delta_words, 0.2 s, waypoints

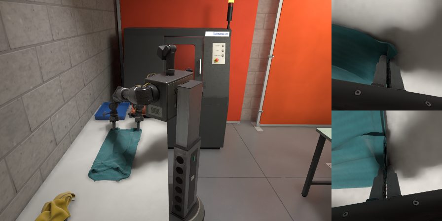R -231 912 1738, -2 97 -23, 5 23 97, 4. L -447 916 1748, -1 98 -21, 3 21 98, 4. Base. Camera 934, 0 39 92, 100 -1 0

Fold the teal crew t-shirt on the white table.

R left 1 up 43 away 3 tipaway 11 tipright 1 close 1 L left 2 up 45 away 3 tipaway 10 cw 1 tipright 1 open 1 B500500500
